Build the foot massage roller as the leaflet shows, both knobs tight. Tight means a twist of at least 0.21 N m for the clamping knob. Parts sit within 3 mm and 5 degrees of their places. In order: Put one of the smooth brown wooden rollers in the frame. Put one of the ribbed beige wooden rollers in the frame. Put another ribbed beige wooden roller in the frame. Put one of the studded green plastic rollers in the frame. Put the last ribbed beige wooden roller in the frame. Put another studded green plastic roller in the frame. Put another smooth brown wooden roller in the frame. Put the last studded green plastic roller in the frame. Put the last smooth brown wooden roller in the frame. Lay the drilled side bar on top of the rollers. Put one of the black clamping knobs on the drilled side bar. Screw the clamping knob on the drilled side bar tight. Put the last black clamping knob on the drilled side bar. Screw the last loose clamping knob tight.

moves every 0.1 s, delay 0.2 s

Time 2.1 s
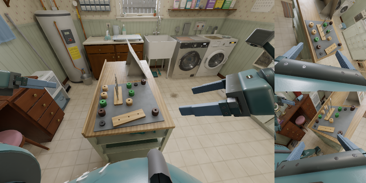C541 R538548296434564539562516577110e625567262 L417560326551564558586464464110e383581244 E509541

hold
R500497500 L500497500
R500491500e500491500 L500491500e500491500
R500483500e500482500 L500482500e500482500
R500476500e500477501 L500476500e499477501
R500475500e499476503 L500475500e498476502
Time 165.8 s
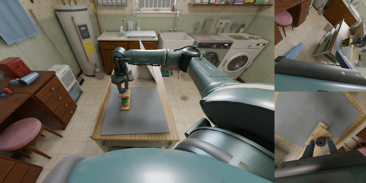C544 R483604356500600500452500412040e557546341 L374559244500564577589464530110e403580160 E468544

hold
R500500500500500500486
hold
hold
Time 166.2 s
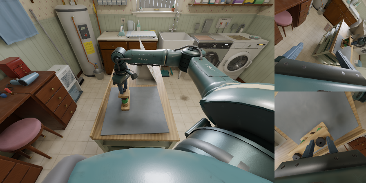C544 R483604356500600500461500408040e557546341 L374559244500564577589464530110e403580160 E468544

hold
R500500501500504500500
R500500501500523500500
R500500501500544500500
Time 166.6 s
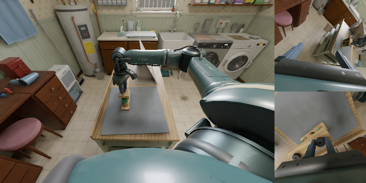C544 R483604356500600500462500408031e557546341 L374559244500564577589464530110e403580160 E468544

R500500501500554500500
R500500501500556500500
R501500501500556501500
R501500502500556501500
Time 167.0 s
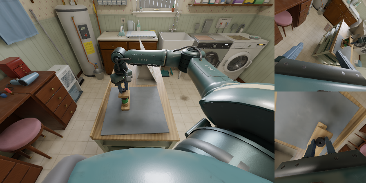C544 R483604356500600500421500439031e557546341 L374559244500564577589464530110e403580160 E468544

R500500502500557501500e501500500
R500500502500557500500
R500500502500556500500
R500500502500556500500
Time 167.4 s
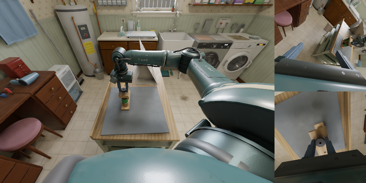C544 R483603356500600500404500527031e557547341 L374559244500564577589464530110e403579160 E468544

R501500502501557501500
R501500501501556501500
R500500501500556500500e501499500
R500500501500556500500
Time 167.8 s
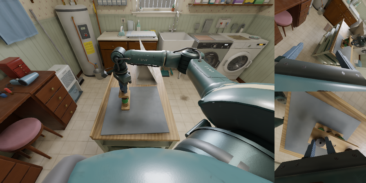C544 R483603356500600499445501584031e557548341 L374559244500564577589464530110e403579160 E468544

R500500501501556500500
R501500501501556500500
R501500500500556500500
R500500500500555500500
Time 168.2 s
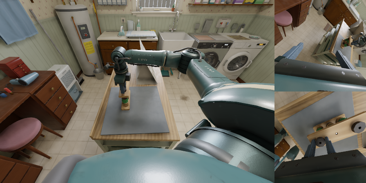C544 R483603356500600499525501597031e557548341 L374559244500564577589464530110e403579160 E468544

R500500500500555500500
R500500500500555500500
R500500500500556500500
R500500500500556500500
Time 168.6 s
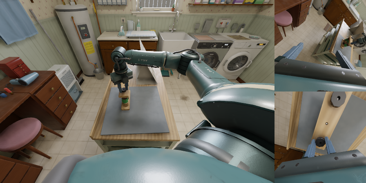C544 R483603356500600499592500539031e557550341 L374559244500564577589464530110e403579160 E468544

R500500499500555501500e501500500
R500500499501555501500
R500500500500556501500
R500500500500556501500
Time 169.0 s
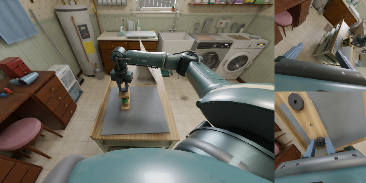C544 R483603356500600500595499468031e557550341 L374559244500564577589464530110e403579160 E468544

R500500500500556501500
R500500500500552500500
R500500500500532500500
R500500500500512500500
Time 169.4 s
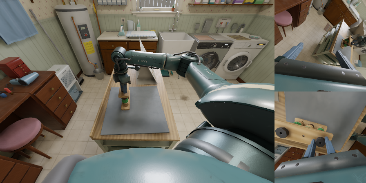C544 R484603356500600500532500405031e557552341 L374559244500564577589464530110e403579160 E468544

hold
hold
R500500501500500500510
R500500501500500500509
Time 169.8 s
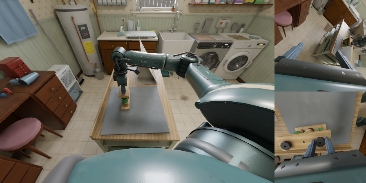C544 R484603356500600500513500401031e557552340 L374559244500564577589464530110e403579160 E468544

hold
hold
R500500499500496500500
R500500499500477500500
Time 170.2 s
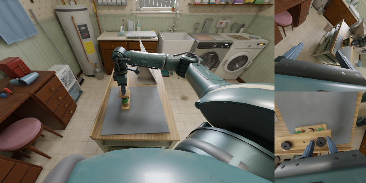C544 R484603356500600500513500401041e557552340 L374559244500564577589464530110e403579160 E468544

R500500500500457500500
R500500500500447500500
R500500500500445500500
R500500500501444500500e500494501
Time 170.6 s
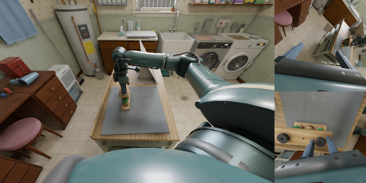C544 R483603356500600500553500415040e557551341 L374559244500564577589464530110e403579160 E468544

R500500500501444500500
R500500500500445499500
R500500500500445499500
R500500500500445500500
